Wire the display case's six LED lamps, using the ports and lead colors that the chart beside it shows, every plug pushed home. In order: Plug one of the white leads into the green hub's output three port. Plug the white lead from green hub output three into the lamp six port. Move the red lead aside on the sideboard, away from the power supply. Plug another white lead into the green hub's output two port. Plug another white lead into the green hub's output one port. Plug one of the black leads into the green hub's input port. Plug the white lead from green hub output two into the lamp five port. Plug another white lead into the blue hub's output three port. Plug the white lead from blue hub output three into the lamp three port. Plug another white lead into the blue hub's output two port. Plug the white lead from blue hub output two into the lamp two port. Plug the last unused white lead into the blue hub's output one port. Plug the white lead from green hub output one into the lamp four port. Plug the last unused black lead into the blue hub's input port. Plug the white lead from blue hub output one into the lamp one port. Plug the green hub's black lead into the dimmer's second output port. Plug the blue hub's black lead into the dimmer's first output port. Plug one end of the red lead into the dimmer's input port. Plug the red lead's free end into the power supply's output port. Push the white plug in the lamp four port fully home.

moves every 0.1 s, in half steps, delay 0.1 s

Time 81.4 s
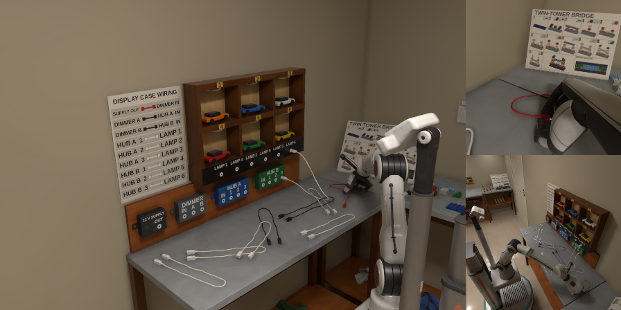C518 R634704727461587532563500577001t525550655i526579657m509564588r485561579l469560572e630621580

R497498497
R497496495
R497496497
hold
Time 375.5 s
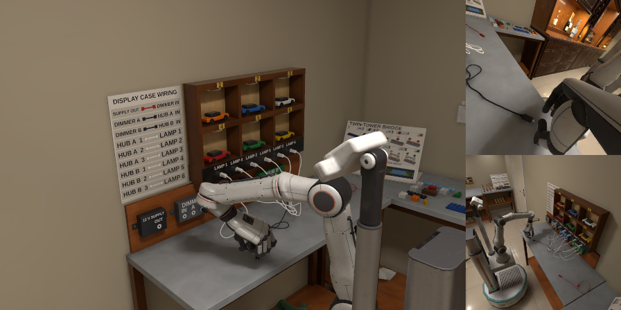C518 R512690571504598520598500480006t524547654i525587656m509562605r486557594l469556584e563612508

R506456515478460510500
R507470519472446511500
R507480519472442511500
R505488521474442513500
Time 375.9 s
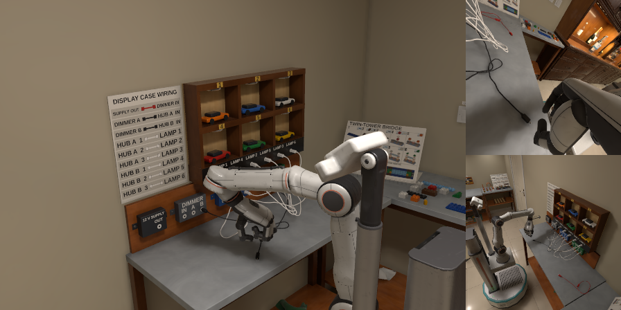C518 R512683574493600499598507516006t524547654i525587656m509562605r486557594l469556584e569610505

R505492521473440515500
R505494519475440515500
R505496519475442516500
R502500518476442520500
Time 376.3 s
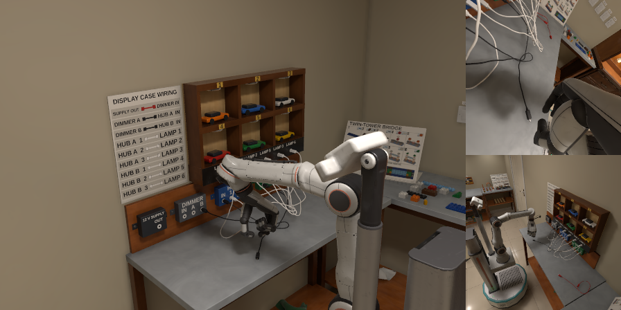C518 R513682577489596474580525555006t524547654i525587656m509562605r486557594l469556584e573610503

R502502518479440522500
R504504517481440523500
R504504517482442525500
R502506516484444527500
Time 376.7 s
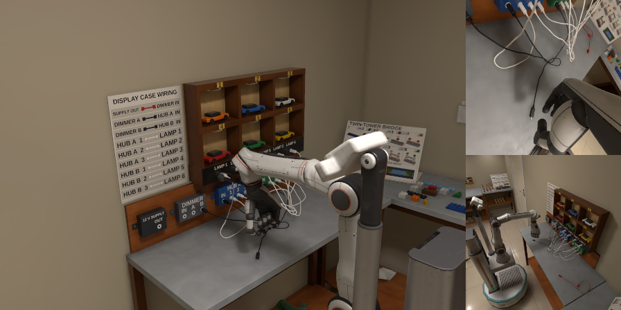C518 R513683580491587452543547577006t524547654i525587656m509562605r486557594l469556584e575610503

R501508514488446528500
R501508512490448527500
R503508512490448527500
R503508512493450529500
